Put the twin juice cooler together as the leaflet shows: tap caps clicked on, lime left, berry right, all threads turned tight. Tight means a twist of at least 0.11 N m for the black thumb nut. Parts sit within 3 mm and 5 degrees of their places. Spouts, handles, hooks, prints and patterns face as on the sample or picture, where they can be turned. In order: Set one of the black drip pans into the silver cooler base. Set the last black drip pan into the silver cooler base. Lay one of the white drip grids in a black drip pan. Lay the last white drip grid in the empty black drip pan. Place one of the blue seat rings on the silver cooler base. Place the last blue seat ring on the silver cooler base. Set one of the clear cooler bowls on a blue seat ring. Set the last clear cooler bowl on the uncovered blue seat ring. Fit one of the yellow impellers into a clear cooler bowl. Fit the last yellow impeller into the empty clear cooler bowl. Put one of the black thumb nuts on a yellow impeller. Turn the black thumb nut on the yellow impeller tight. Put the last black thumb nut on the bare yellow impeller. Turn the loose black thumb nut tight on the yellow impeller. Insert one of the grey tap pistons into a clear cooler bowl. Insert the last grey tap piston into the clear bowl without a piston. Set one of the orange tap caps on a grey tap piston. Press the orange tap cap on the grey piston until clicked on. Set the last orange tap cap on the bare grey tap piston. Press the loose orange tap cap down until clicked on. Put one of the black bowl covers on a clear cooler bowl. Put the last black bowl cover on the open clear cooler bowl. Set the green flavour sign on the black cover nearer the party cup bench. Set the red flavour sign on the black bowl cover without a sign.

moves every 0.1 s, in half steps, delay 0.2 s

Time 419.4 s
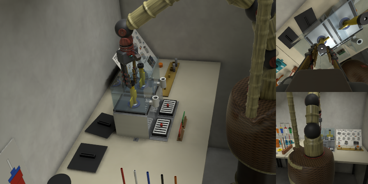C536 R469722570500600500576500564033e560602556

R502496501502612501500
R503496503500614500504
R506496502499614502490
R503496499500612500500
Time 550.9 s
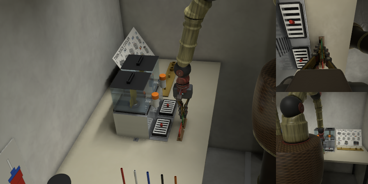C536 R530778570500600500596500473003e562611557

R464400501
R454388500
R452382500
R452380500
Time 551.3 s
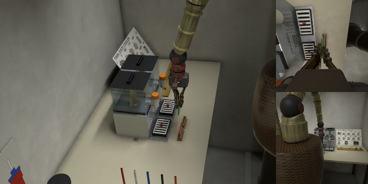C536 R524759570500600501596501473003e566597553

R454380500
R454380500
R451380502
R448382500
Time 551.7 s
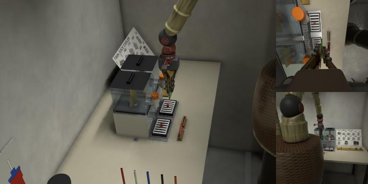C536 R514734570500600501596500473003e572581548

R444386499
R437398499
R431414499
R418438500
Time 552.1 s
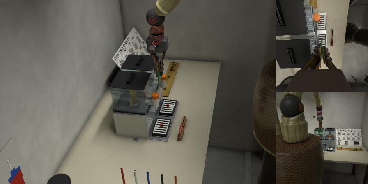C536 R502709570500600501596500473003e577571544

R408460499
R408480500
R416494501
R437506499
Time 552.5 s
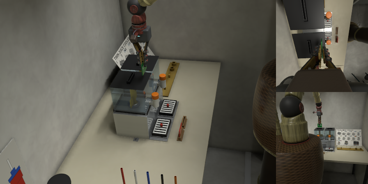C536 R483697570501600500596499473003e571574543

R459512498
R480508498
R492502500
hold
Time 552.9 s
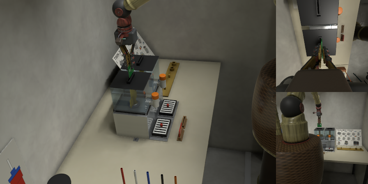C536 R469700570501600500596499473003e562583544

R502498501
hold
hold
hold
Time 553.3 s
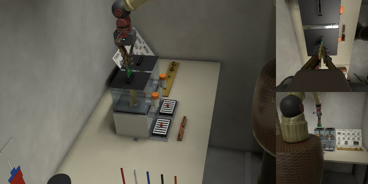C536 R468700570500600501596500473003e561585544

hold
hold
hold
R504504499
R504514499
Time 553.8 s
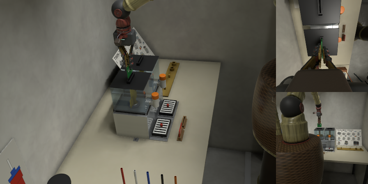C536 R468700570500600501596500473003e561585544

R504516499
R503510499
hold
hold
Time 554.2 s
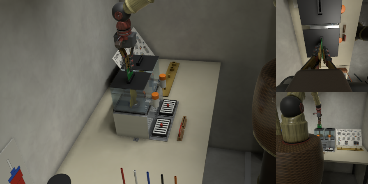C536 R468704570500600500596500473003e560586544

hold
hold
R504504499
R504512501
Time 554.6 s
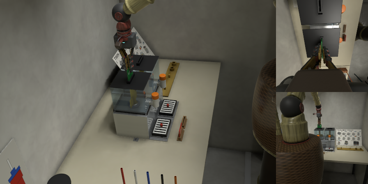C536 R468704570500600501596500473003e560587544

R504514499
R503508499
R504502499
hold
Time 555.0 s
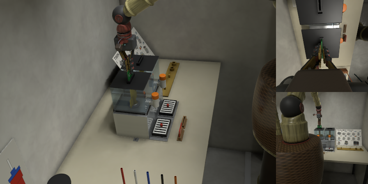C536 R468707570500600500596500473003e559588544

R504496499
hold
hold
hold
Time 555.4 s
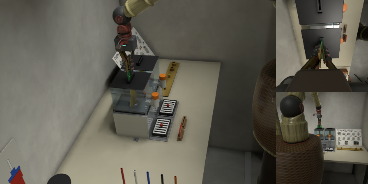C536 R468707570500600501596500473003e559588544

R504496499500500500510
R504496499500500500507
hold
hold
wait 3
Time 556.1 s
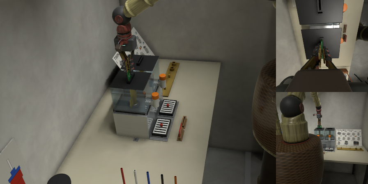C536 R468707570500600500596500473006e559589544

hold
hold
hold
hold
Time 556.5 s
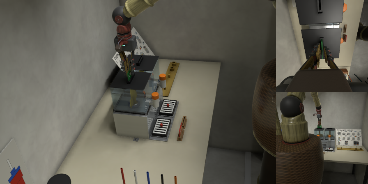C536 R468707570500600500596500473013e559589544

R504480499
R504464499
R509454499
R516458495500500500537
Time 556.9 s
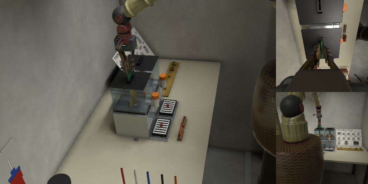C536 R468707570500600500596500473013e559588544

R531464487
R550472480
R569480473
R581490469
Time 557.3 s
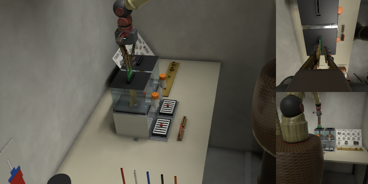C536 R471698569500600501596500473013e563581543

R585510468
R584534467
R584556467
R584570467
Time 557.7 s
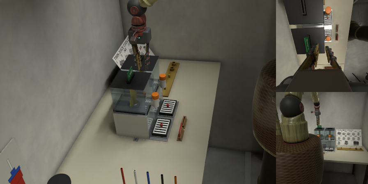C536 R485696564499600501596501473026e574570539

R576584471500502500500
R567594475
R559600479
R554604481
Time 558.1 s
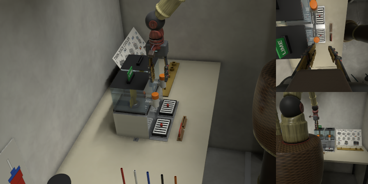C536 R504713556500600501596501473050e577570537

R545606483
R538608485
R533610487
R533610489
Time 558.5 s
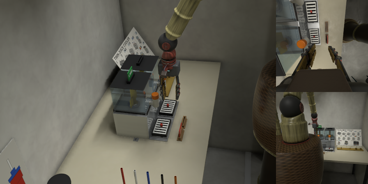C536 R515737552500600501596500472050e571579538

R530600491
R526586491
R519564493
R514542494
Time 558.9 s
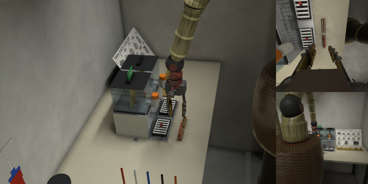C536 R521761549500600500596500472050e563596539

R509522497
R507510498
hold
hold
